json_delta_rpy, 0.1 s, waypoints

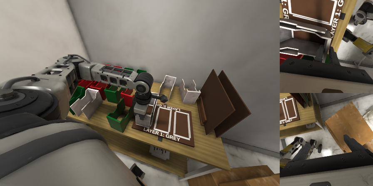R 267 -363 289, 37 14 -92, 36 -93 0, 110. L 326 205 112, 1 0 -100, -94 -34 -1, 19. Base. Head 38 43. Camera 105 51 521, 58 45 -68, 62 -79 0

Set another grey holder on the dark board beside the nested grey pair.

{"right": {"position": {"x": 0.8, "y": -0.8, "z": -0.6}}, "left": {"position": {"x": 0.0, "y": 0.0, "z": 30.0}, "rotation": {"roll": 0.2, "pitch": 0.4, "yaw": 0.5}, "grip": 0.15}, "head": {"pan": -0.4, "tilt": 0.0}}
